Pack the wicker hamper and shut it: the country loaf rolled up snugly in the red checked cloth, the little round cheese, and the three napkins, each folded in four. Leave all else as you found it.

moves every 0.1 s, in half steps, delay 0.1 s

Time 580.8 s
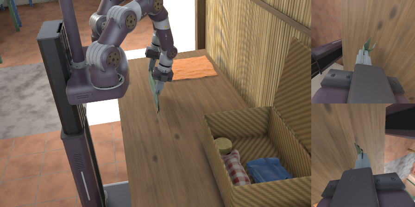C532 R491708597469595495406469485003e491589581 L481707661469595495594531515003e484585655

B525444499
B523448499
B521453498
B519458499
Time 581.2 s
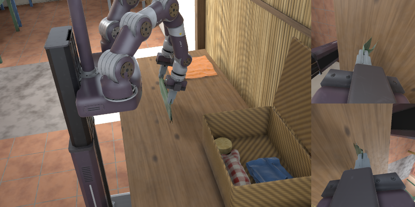C532 R505708576469595496406469485003e505589560 L495707639469595495594531514003e498585634

B517463499
B514469499
B511475499
B508481500
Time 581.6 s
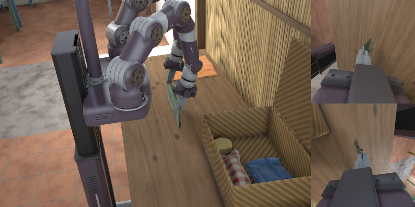C532 R513709563469595496406469486003e513589547 L504707626469595496594531514003e507585621

B505487500
R497498501 B503494500
hold
hold
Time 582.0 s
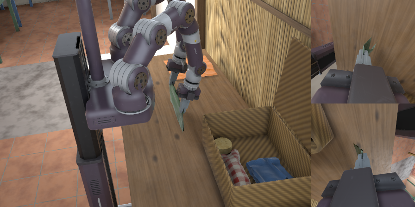C532 R515708560469595496406469486003e515589543 L505707623469595496594531514003e509585618

hold
hold
hold
hold
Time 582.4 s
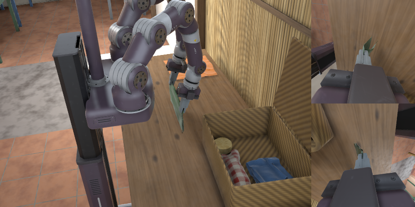C532 R515708560469595496406469486003e516589543 L505707624469595495594531514003e509585618

hold
hold
hold
hold
